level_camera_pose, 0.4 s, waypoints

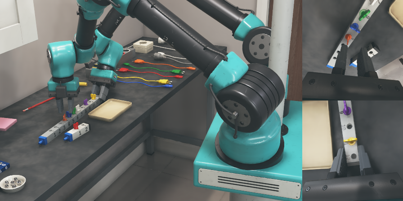R -222 691 1635, -25 78 -57, -92 0 40, 25. L -304 637 1414, -1 100 0, 100 1 -4, 24. Camera 714, -1 40 92, 100 3 0
R444673659475578443408500540025 L424659603499600500600501496024

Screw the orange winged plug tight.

R444673657470578445413501549000 L435651589499600500600500496082
